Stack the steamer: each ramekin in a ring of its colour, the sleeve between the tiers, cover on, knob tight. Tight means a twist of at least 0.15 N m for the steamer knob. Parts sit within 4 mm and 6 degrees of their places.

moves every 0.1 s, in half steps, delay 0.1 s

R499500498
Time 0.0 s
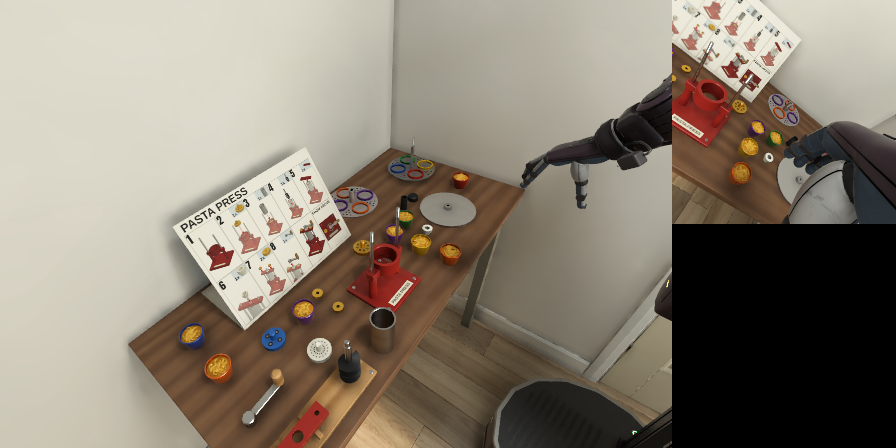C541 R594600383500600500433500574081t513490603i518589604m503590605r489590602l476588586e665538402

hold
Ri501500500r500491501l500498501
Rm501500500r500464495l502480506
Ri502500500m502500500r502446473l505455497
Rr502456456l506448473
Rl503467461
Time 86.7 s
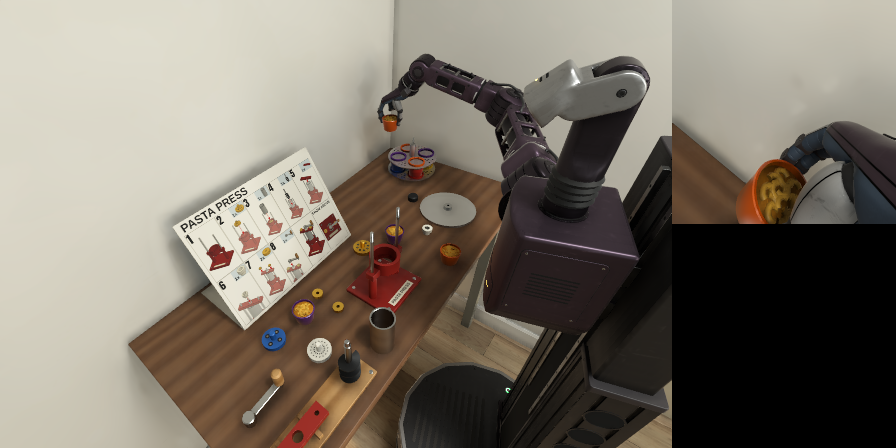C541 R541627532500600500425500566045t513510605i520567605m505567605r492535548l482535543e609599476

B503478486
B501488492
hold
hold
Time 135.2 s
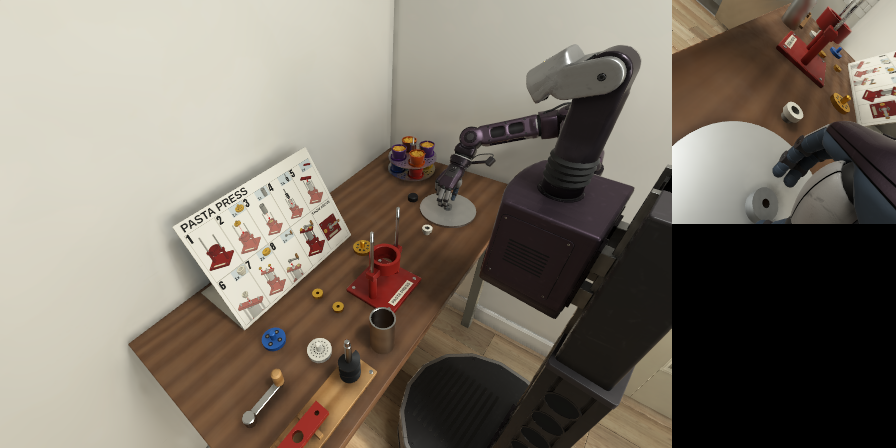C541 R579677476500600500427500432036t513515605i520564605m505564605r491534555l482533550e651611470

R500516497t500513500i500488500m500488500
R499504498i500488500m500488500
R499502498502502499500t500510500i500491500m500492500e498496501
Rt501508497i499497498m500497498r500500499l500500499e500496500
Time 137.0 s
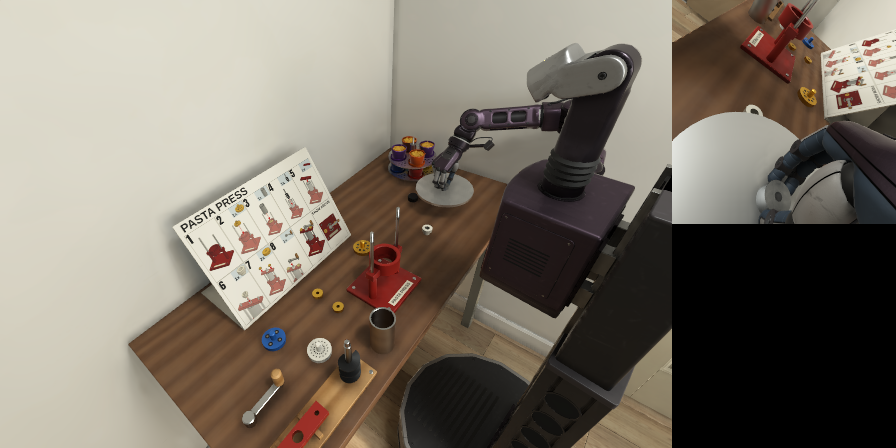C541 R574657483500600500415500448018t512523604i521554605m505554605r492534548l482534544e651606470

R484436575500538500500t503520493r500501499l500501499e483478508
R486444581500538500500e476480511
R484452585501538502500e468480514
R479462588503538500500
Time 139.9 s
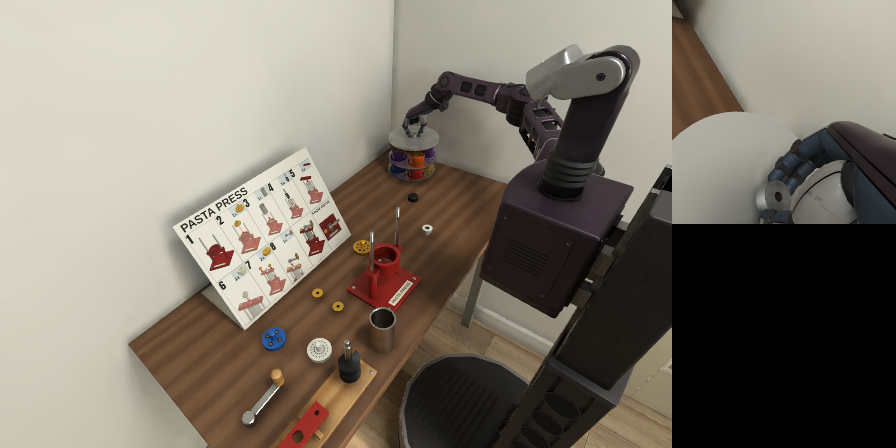C541 R560647539499600502405499530018t512523604i521554605m505554605r492536547l482535543e621602479

R500506497
hold
hold
Rt504520493i497488496
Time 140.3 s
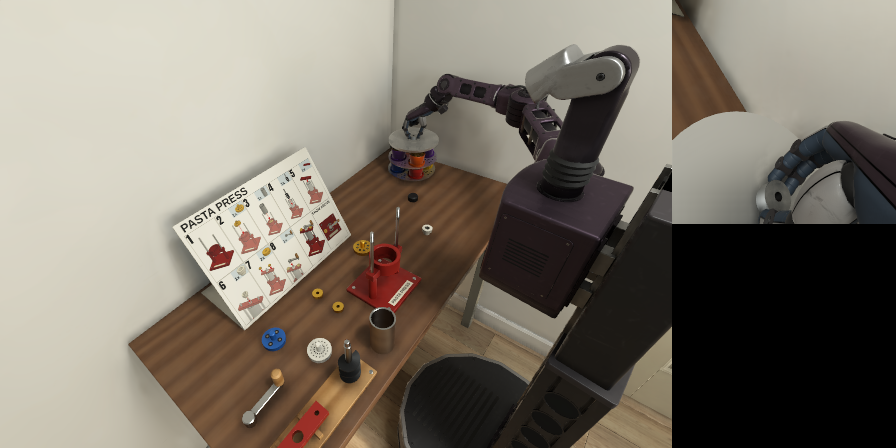C541 R560647539499600502405499530018t512523604i521554605m505554605r492536547l482535543e621602479

hold
R500502497
R500514497e498504501
R500520497e498506501
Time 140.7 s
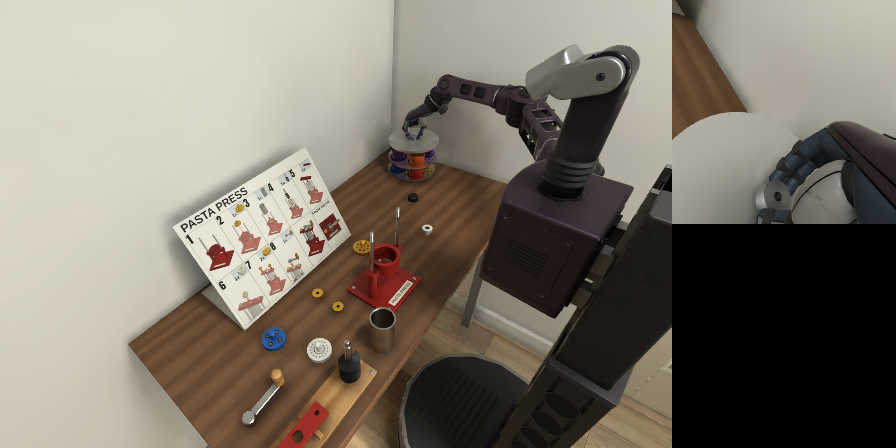C541 R560650539499600501405499530018t514523604i519554605m505554605r492536547l482535543e621603479

R500518497e500508500
R502510496t501520493i499488496e502504499
R500502497
hold
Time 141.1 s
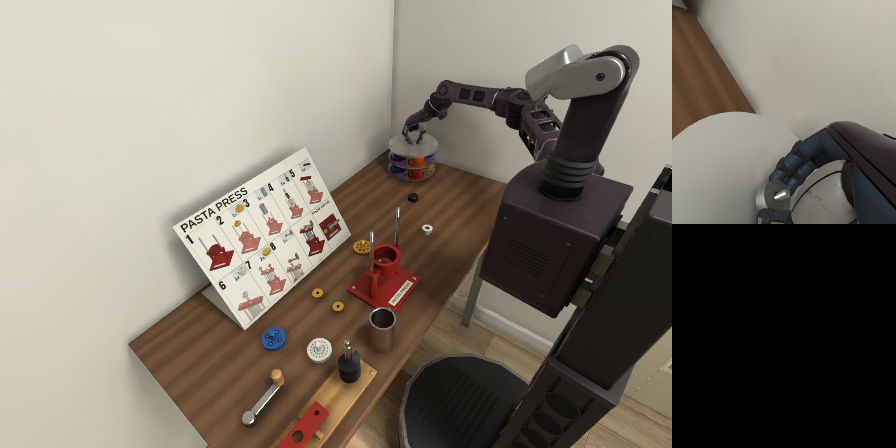C541 R560652539499600502405499530018t514523604i520554605m505554605r492536547l482535543e621604479

R499496496
hold
hold
R500498497t500511497i499493498m500495498
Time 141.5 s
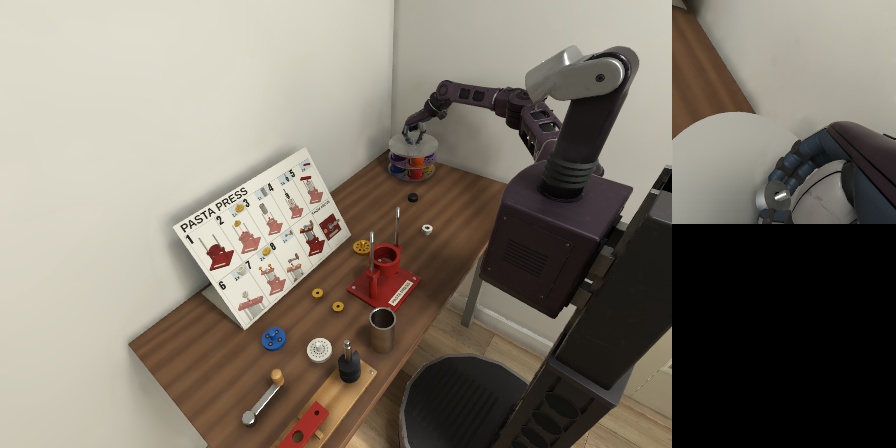C541 R560652539499600502405499530018t513523604i520554605m505554605r492536547l482535543e621604479

Rt500501500i500499500m500499500
Rt500498500i500502500m500502500
Rt500497500i500504500m500504500
Rt500493500i500508500m500509500r500500501l500500501
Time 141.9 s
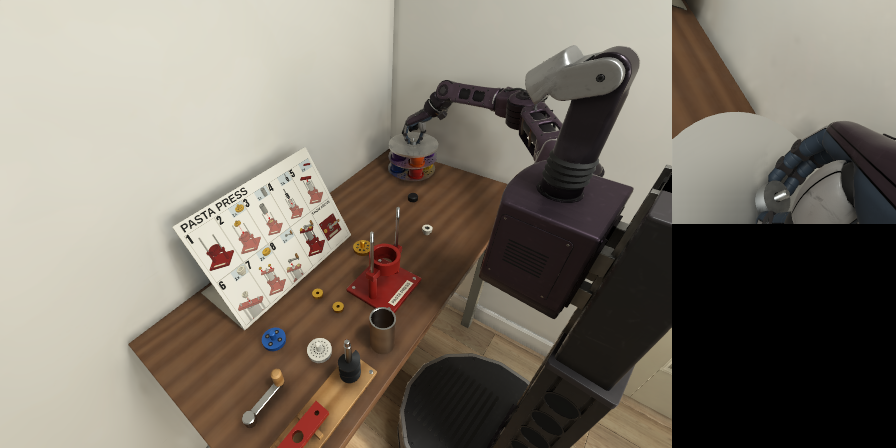C541 R560652539499600502405499530024t513520604i520557605m505557605r492536547l482535543e620604479

Rt500493500i500507500m500508500l501498502
Rt500496500m500505500r500498505l501498505
Rr500499503l500499503
Rr500498504l500500502
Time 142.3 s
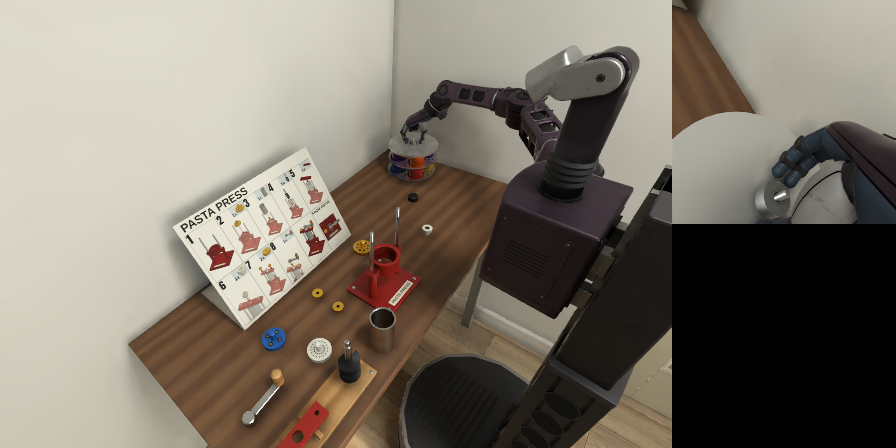C541 R560652539499600502405499530036t513515604i520563605m505563605r492534551l482533547e620604479

Rr500498503l500500501
Rr500499503
Rl500500501
Rl500500501
R500490497r500501501l500500501
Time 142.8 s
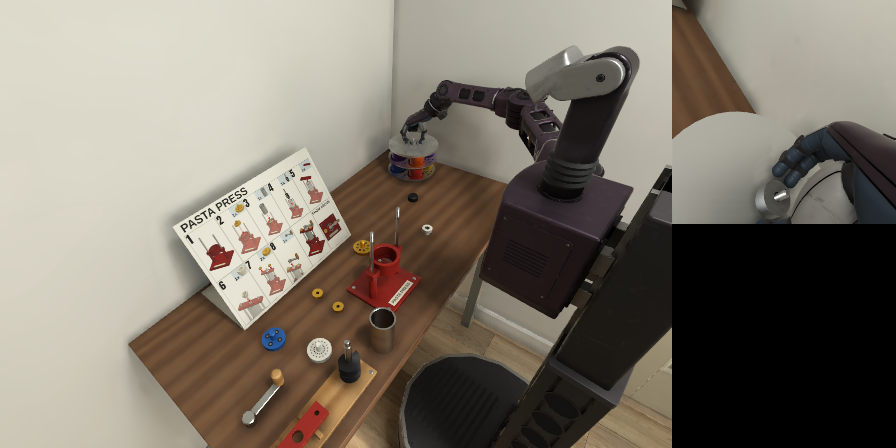C541 R560652539499600502405499530036t513515604i520563605m505563605r492533554l482533548e620604479

R500472497l500500501
R500464493l500500501
R499470486500504500500
R494480469500512500500t500495500i500505500m500505500l501500501
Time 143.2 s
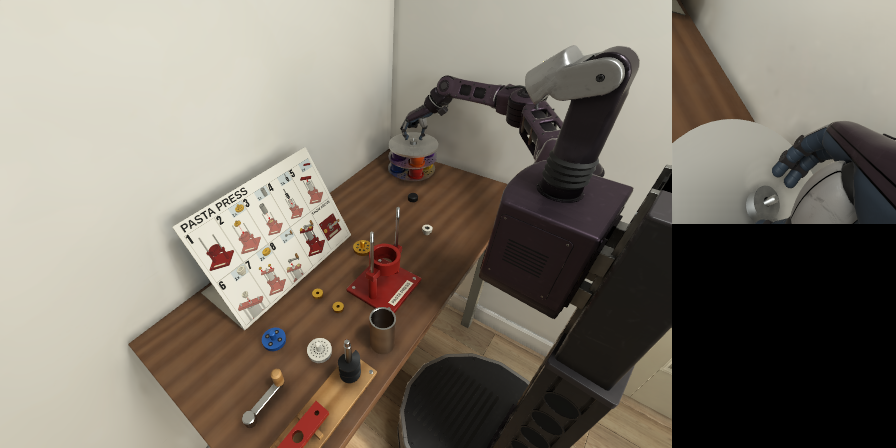C541 R560647539499600502405499530036t513515604i520563605m505563605r492534555l482533549e622601479

R491490444500520500500
R487500420500526500500t500496500
R486506405500530500500
R487514400498534501500
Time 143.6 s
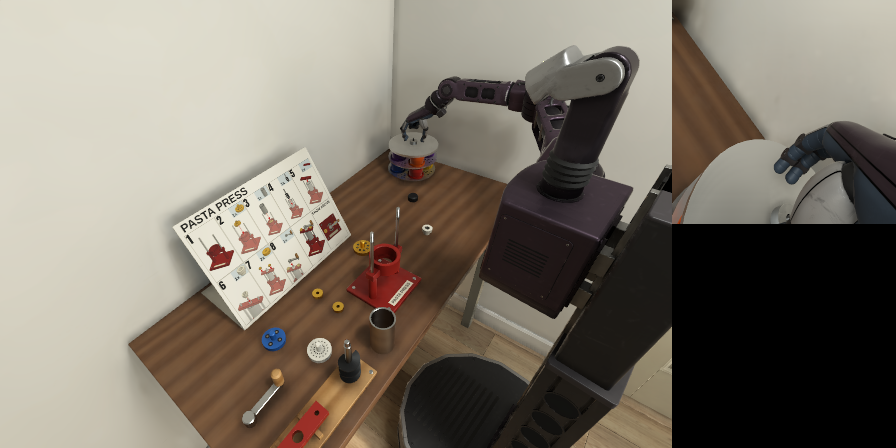C541 R558646523500600502412499548045t513511604i520568605m505568605r492534555l482533550e634597476

R491524399497536500500
R495536404497534500500e518498494
R495546411497530500500
R492558423498524501500
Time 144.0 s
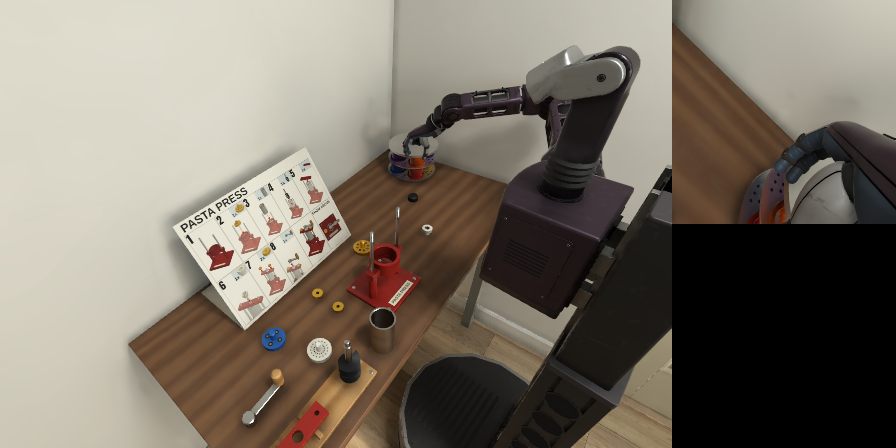C541 R557654503500600501427499568045t513511604i520568605m505568605r492534555l482533550e639597475

R487570440498516501500
R484568459
R485554476
R490534487
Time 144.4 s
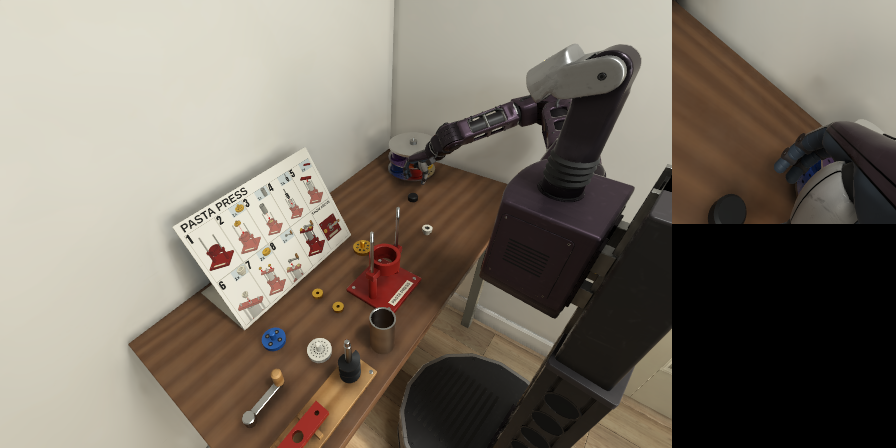C541 R554667494500600501432500573045t513511604i520568605m505568605r492534555l482533550e634602477

R497516492
hold
hold
hold
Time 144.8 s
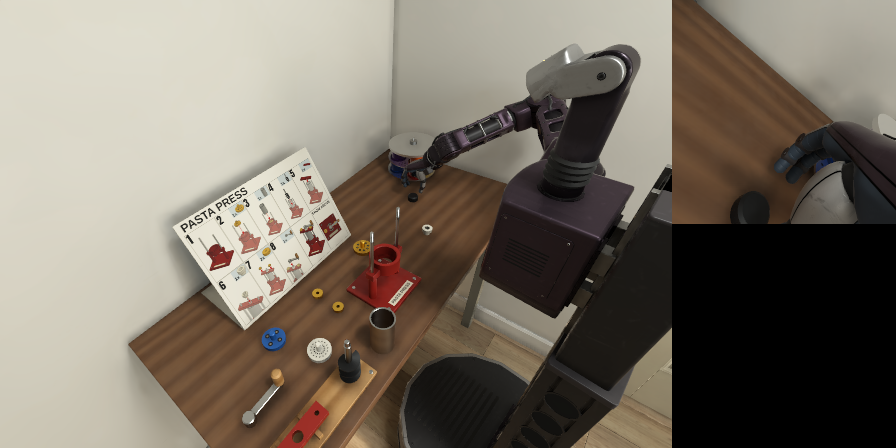C541 R553670493500600501432500573045t513511604i520568605m505568605r492534555l482533550e633603477

hold
R499498498500502500500
R498498501
hold
hold
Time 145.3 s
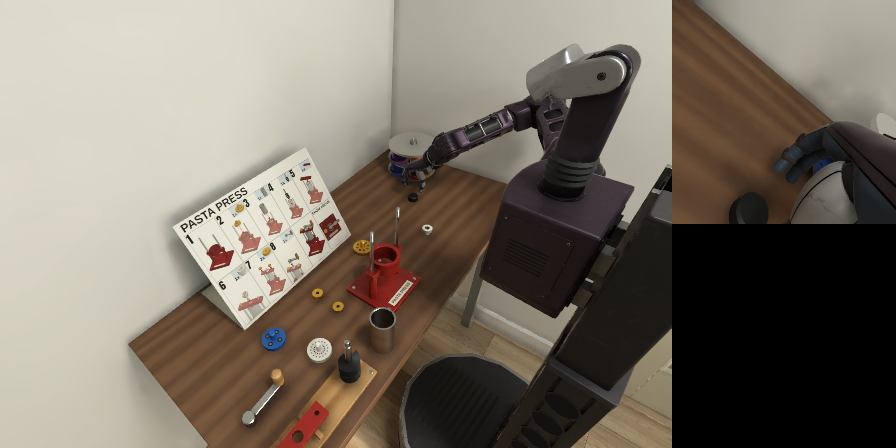C541 R553670493500600500433500574045t513511604i520568605m505568605r492534555l482533550e633603477

hold
R500520497
R502542499e492510503
R502548499500498500500
R500542500t500507500i500494500m500494500
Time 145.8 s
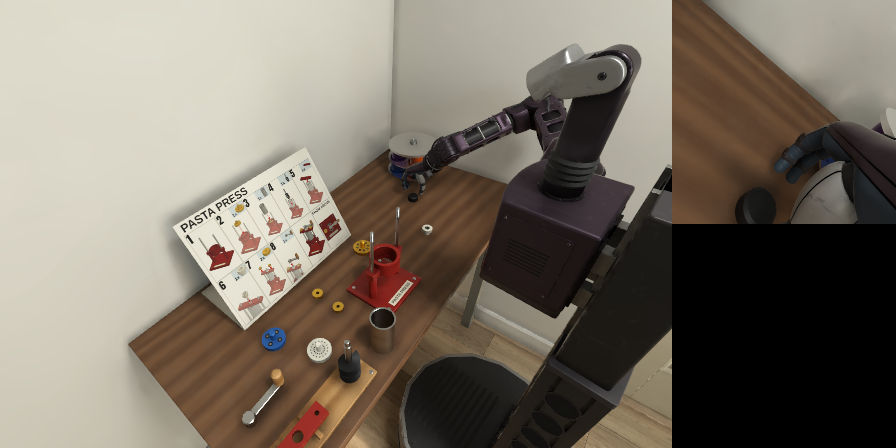C541 R554677493500600500432500573045t513511604i520568605m505568605r492534555l482533550e631605478

R499526498t500513500i500488500m500488500
Rt500513500i500488500m500488500
R500498497500502500500t500506500i500494500m500494500
Rt500505498i499500499m500499498
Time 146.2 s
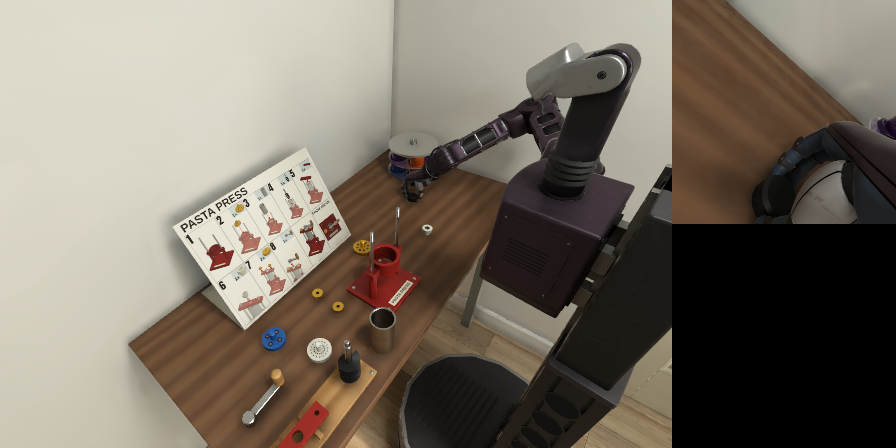C541 R553680493500600500432500573028t513518605i520559606m505560606r492534555l482533550e630606478

Rt501512496i499497498m500496497r500500498l500500498
Rt502518495i499494498m500493497
Rt501516496r500500497
Rt501516496i499491498m500491497l500500498
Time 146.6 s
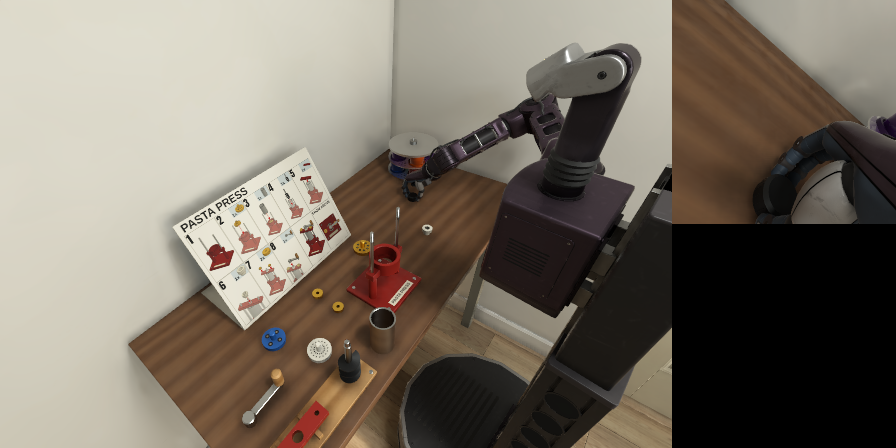C541 R554680493500600500433500574027t513521604i520560605m505561605r492534553l482533548e631607478

Rm500490497r500500498
Rr500500498l501500498
R499496498r500500498l501501498
R497476500500498500500
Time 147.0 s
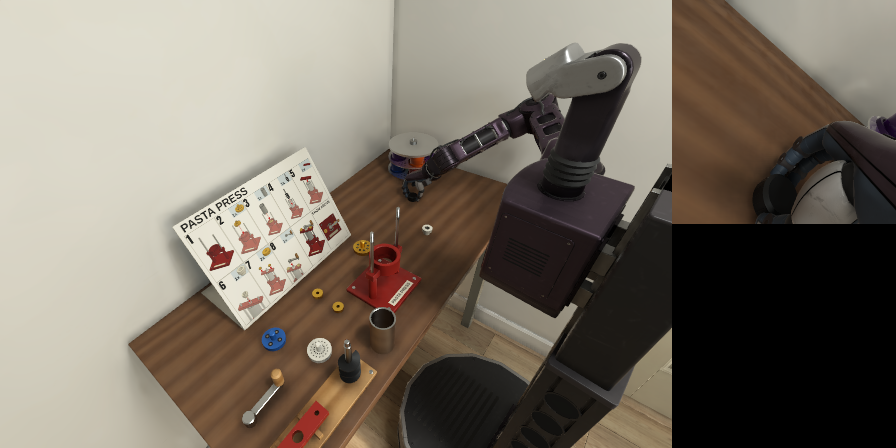C541 R554680493500600500433500574027t513520604i520559605m505560605r492534551l483533546e631606478

R495454504500496500500r500500498l500500498
R490430517500490500500
R484414532500482500500
R484406545500478500500r499501498l500501499e505454494
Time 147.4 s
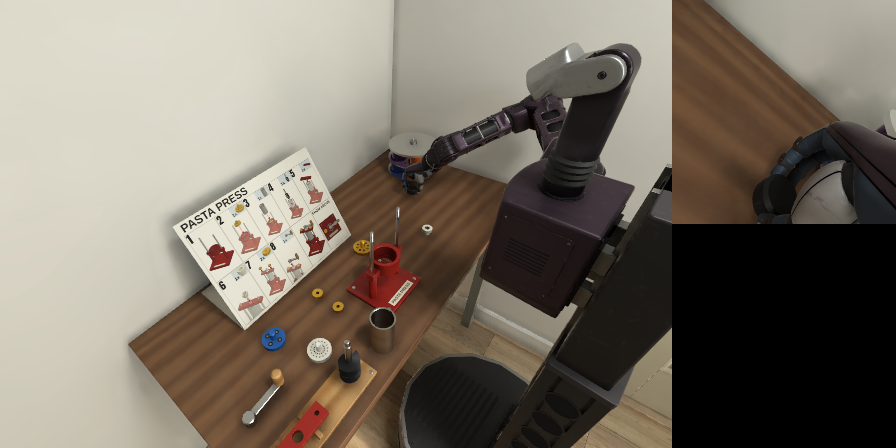C541 R552669496500600500428500570027t513520604i520559605m505560605r492534549l482533544e633601477

R485408554502476499500
R491414564502480499500
R499424576500484500500
R511448587
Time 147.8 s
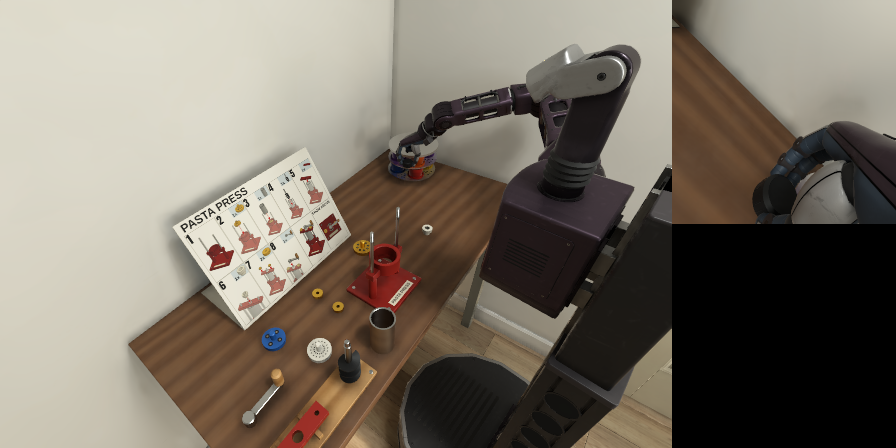C541 R550650509500600500418500558027t513520604i520559605m505560605r491535547l482535543e632593476

R521466597
R532484596
R540494590503498500500
R538502567503496500500
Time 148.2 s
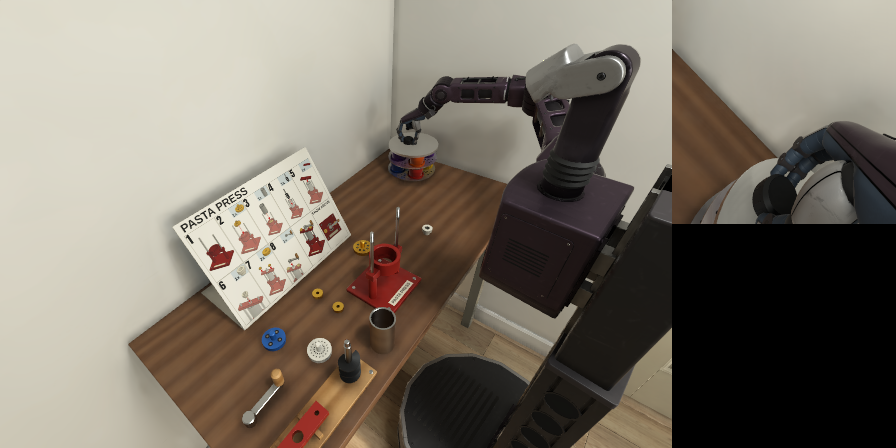C541 R555643530500600499417500556027t513520604i520559605m505560605r491535547l482535543e627596478

R529504546503496500500
R516500521
R505498504
hold
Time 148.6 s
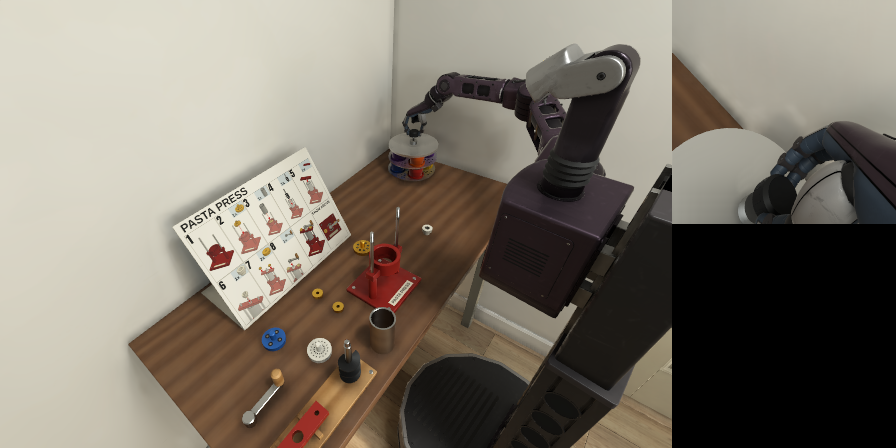C541 R560644539499600500416499554027t513520604i520559605m505560605r491535547l482535543e625598478

hold
hold
R500500497
R500504497
R499508496
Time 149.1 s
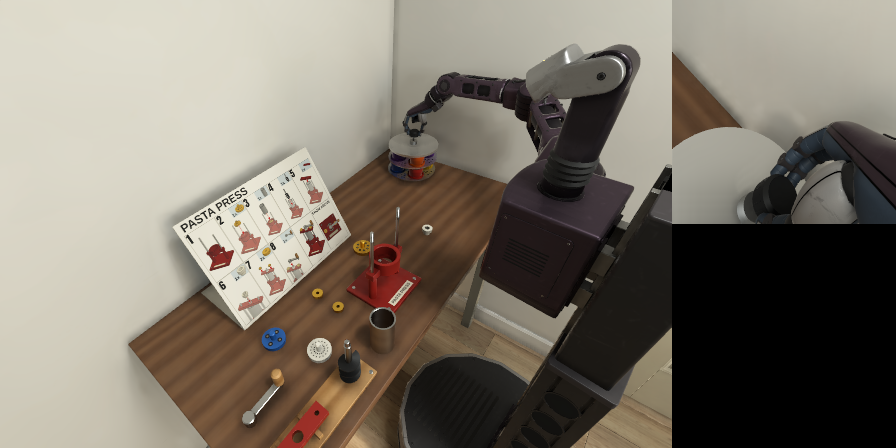C541 R560645539500600501416499554027t513520604i520559605m505560605r491535547l482535543e625598478

R499508496e498498501
R500508497
R499508498
R500510497
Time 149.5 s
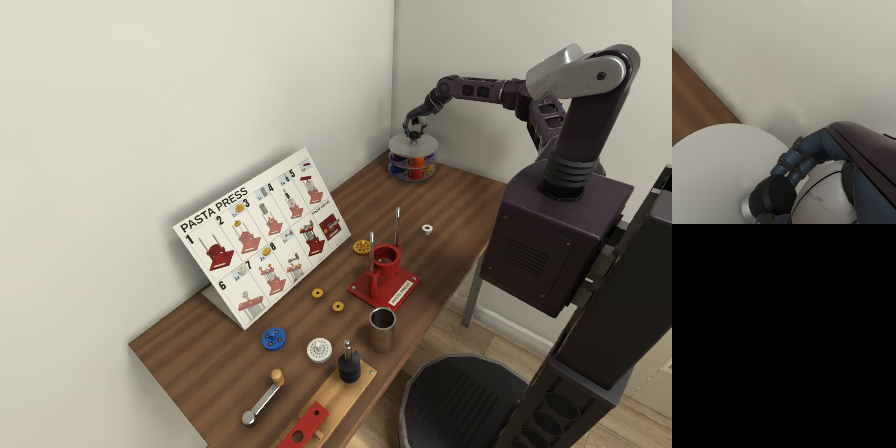C541 R560647539500600501416499554027t513520604i520559605m505560605r491535547l482535543e625598478

R500506497
hold
R500500497
hold
R500500497499504498500
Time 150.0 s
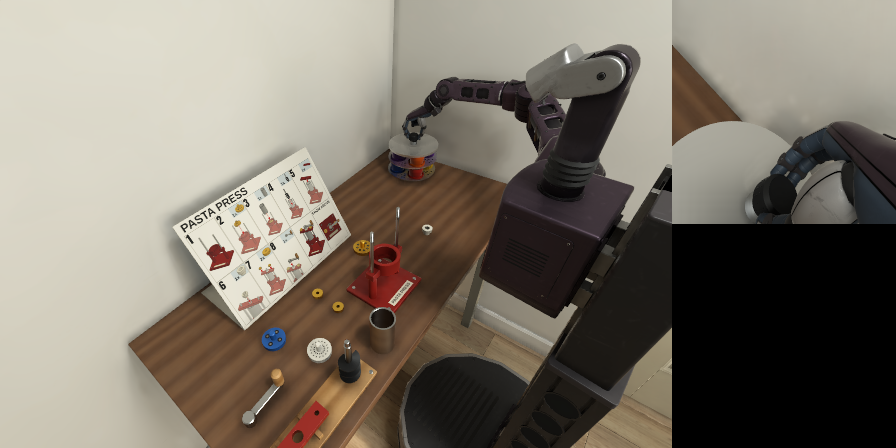C541 R560648539500600501416499554027t513520604i520559605m505560605r491535547l482535543e625598478

R500500497499532498500
R500500497500564500500
R502500496500578500500
R500500497500574500500t500512497i499494499m500493498r500501500
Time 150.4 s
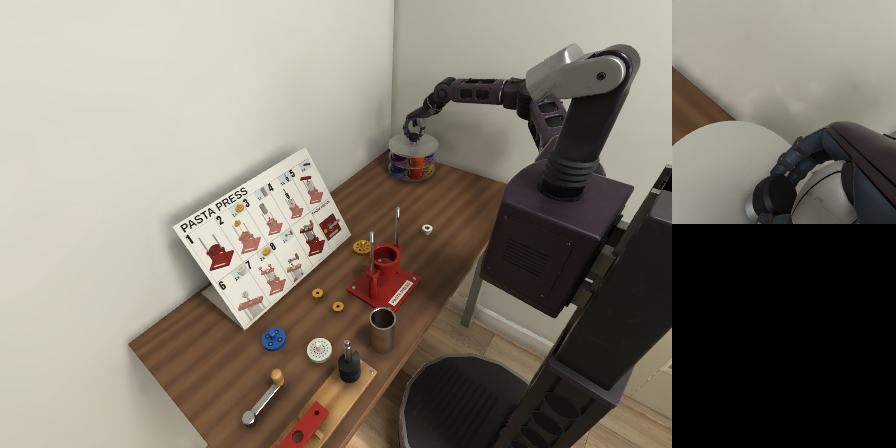C541 R560648539500600500437500577027t513520604i520559605m505560605r491535547l482535543e625594478

R500500497501546502500t500504500i500498500m500498500
R500500497503516500500t500499500i500501500m500501500r500499500
R502500499500504500500t501498500i500502500m500502500r500499500
hold
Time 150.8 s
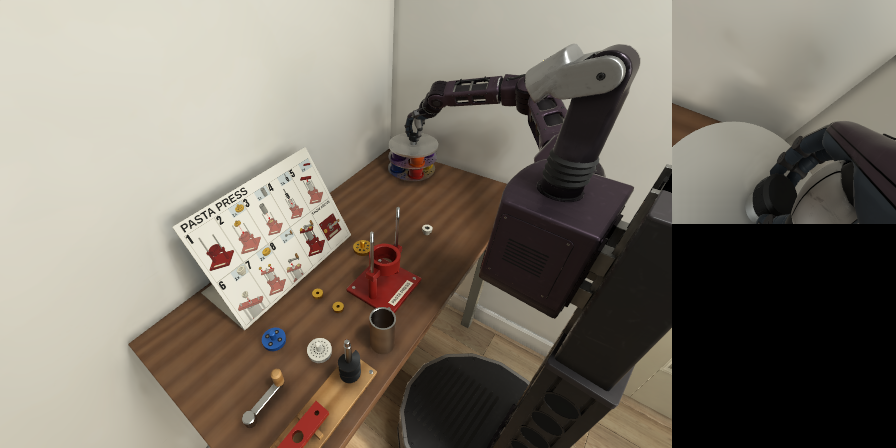C541 R560648539500600501460499592029t512519604i521561605m505561605r492535548l482535543e623592478

R500498497500500500500t500499500
R502496499
R516496505
R531496514500498500500
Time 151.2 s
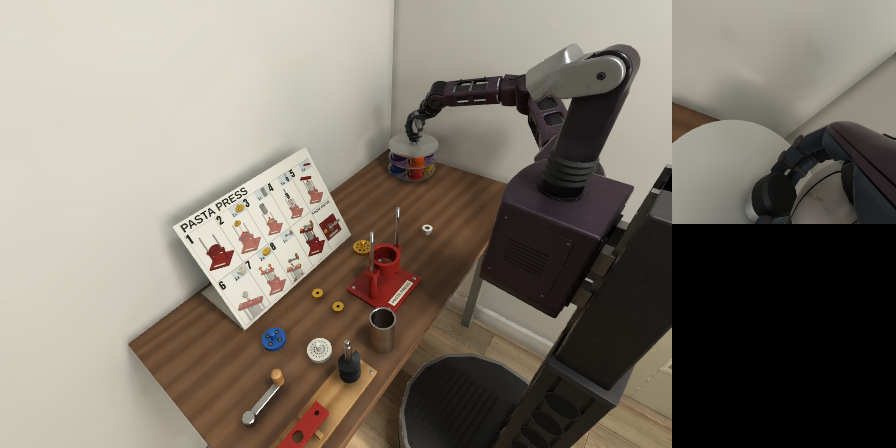C541 R561648539500600501461500592032t513517604i521562605m505562605r492534548l482535543e624593478

R518496521500488500500
R492498519500478500500t500499500r500500502l500500501
R453498490500474500500i499500500r500500503l501498502
R433498461500474500500l500499504
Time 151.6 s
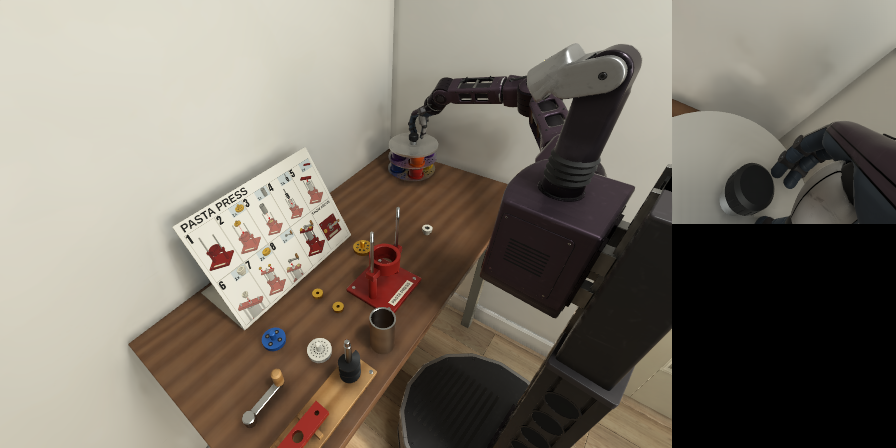C541 R561648543500600500449500586035t509514604i521562605m505562605r492534549l482534544e622594478

R459498446500474500500
R506498455502474499500t506507500r500500502l500500503
R550498500501474502500t502502500i500501500
R564498542498474501500r500500502l500499502
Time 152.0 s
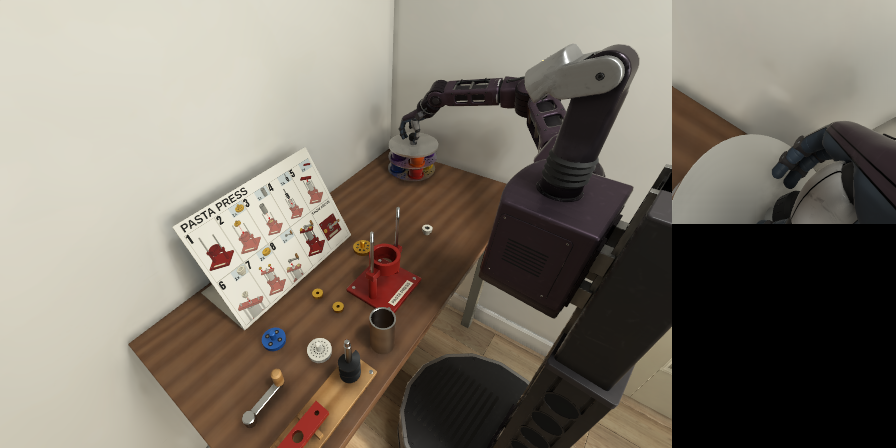C541 R559647536500600501433499574036t513516604i520562605m506567606r492534552l482533548e628596478

R531502554499474498500t499500500r500500502l500500501
R485502536500474500500i499494500l500500501
R451498484501474502500r500500502
R447498440502476499500i500499500e503490498
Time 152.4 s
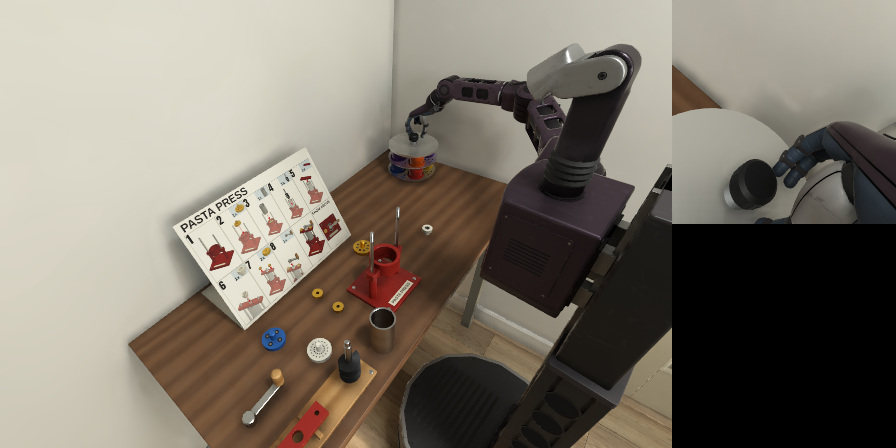C541 R560648544500600500421500561034t512516604i520563605m505563605r492534554l482533549e622600479

R482496436500486500500
R521498462t506507500
R548500514500500500500t502502500
R548500557r500500501l500500501
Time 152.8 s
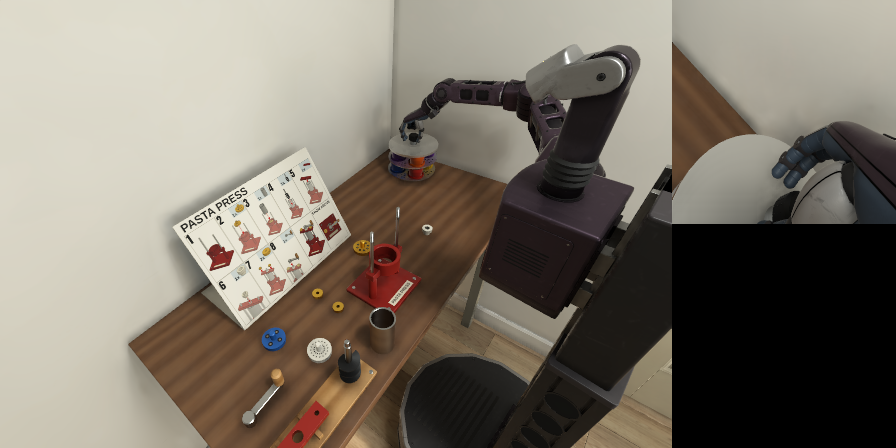C541 R559648534500600500416500554035t513516604i520562605m506565606r492534555l482533549e628599478

R517502560
R481502534m500496499
R453498480m500499500
R452496436e522480496
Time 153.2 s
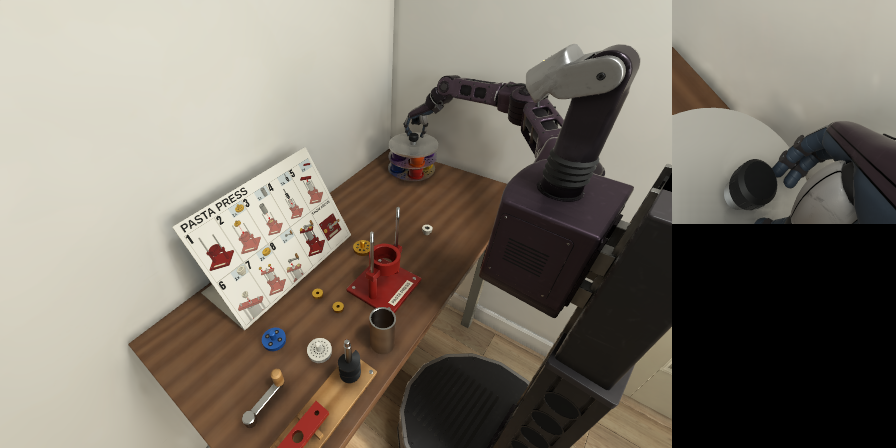C541 R559648543501600500416501554036t509513604i520562605m505562605r492534556l482533550e620600479

R485496434e546476491
R521498462t506508500
R546500515t501503500
R548500557t500501500
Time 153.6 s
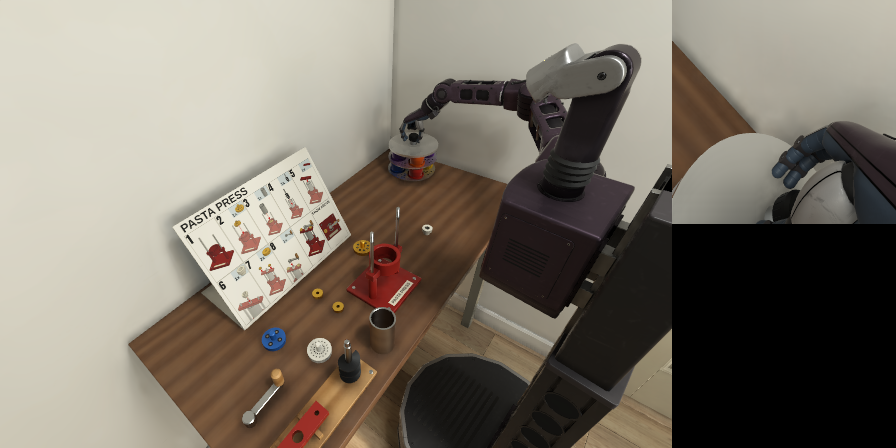C541 R559648534500600501416500554035t513516604i520562605m506565606r492534556l482533550e627598478

R517502560t499499500
R481502532
R453498480
R451498439
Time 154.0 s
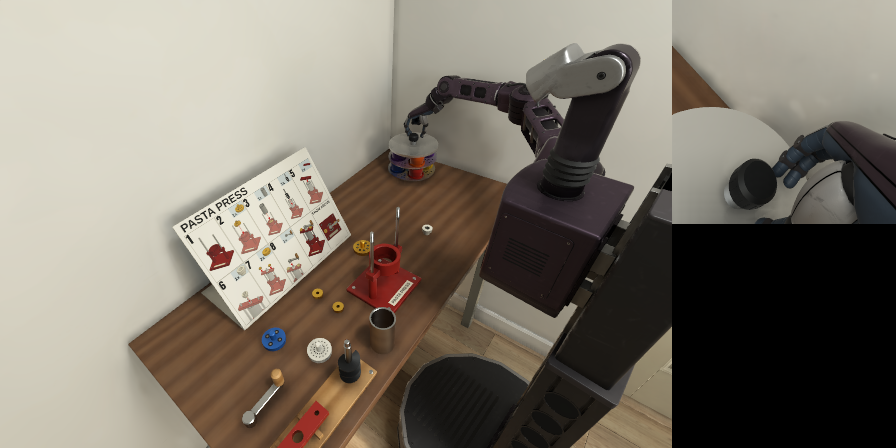C541 R560649544500600500416500554034t512516604i520563605m505563605r492534556l482533550e620600479

R485496434t504503500e544478492
R522496459t506508500
R546500515t502503500
R549502558
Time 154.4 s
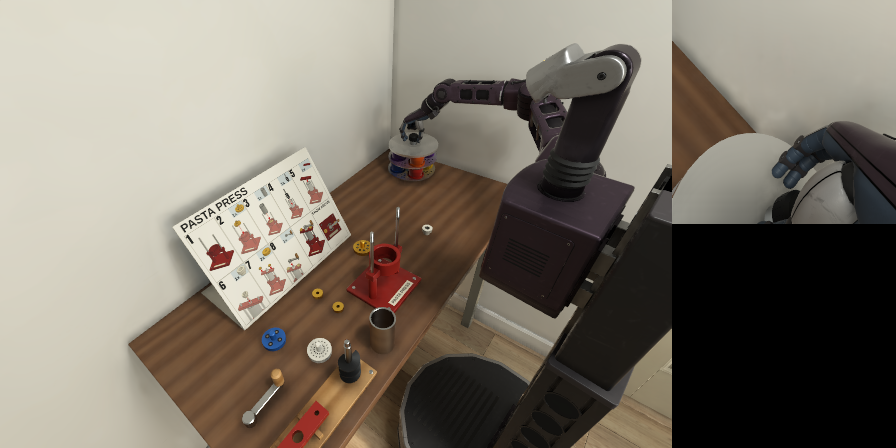C541 R559648534500600501416500554035t513516604i520562605m506565606r492534556l482533550e627598478

R517504560
R480502533
R452496479
R452496436
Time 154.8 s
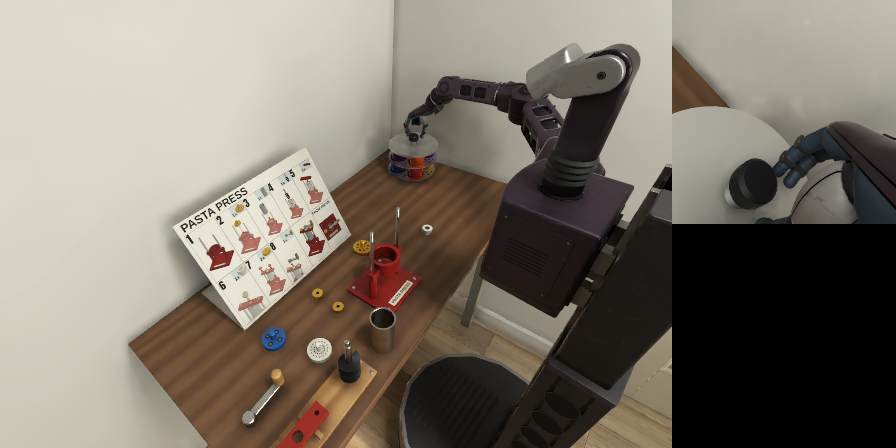C541 R559649543501600500416501554036t508513604i520562605m505563605r492534556l482533550e620600479

R485496434e544480492
R521498462t506507500e548490491
R546500515t501502500e526506495
R548500557e488518504
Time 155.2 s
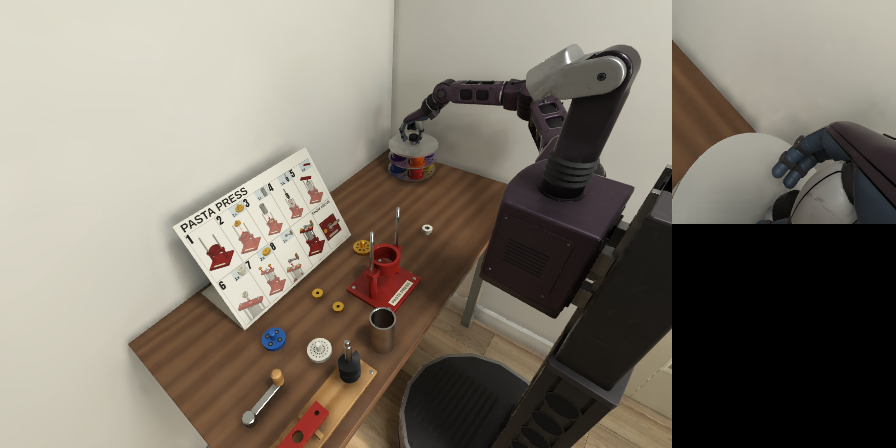C541 R559648534500600501416500554035t513516605i520562605m506565606r492534556l482533550e627598478

R517502560e453518510
R481502532e444510509
R453498480e477490500
R453498438
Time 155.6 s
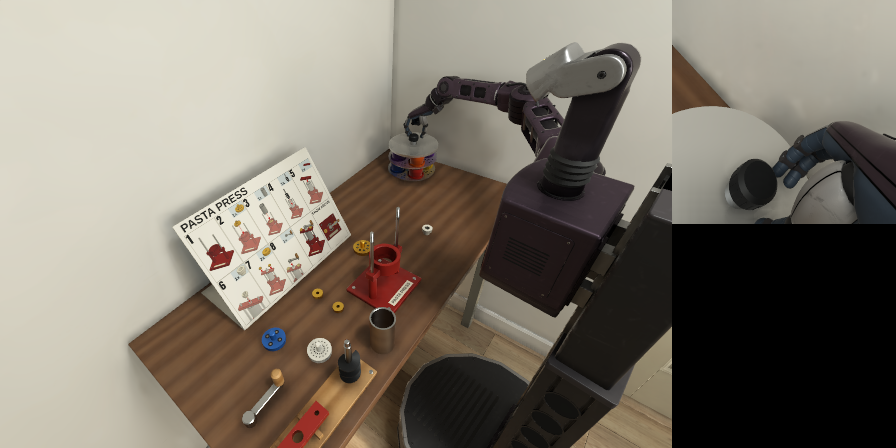C541 R560649544500600500416500554034t512516605i520563605m505563605r492534556l482533550e620599479

R486496435
R520498460t506507500
R545500514
R549500556t500501500
